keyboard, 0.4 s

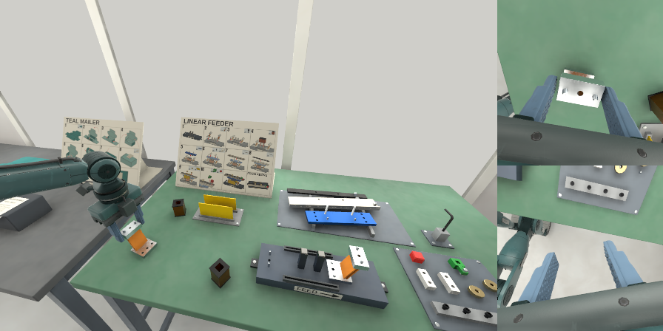R 462 283 122, -2 100 0, 97 2 24, 58. L -338 436 372, 0 100 1, 40 -1 92, 57. Base. Head 11 31. Camera 513, 0 52 86, 100 0 0

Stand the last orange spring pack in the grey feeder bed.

L> r3 x18
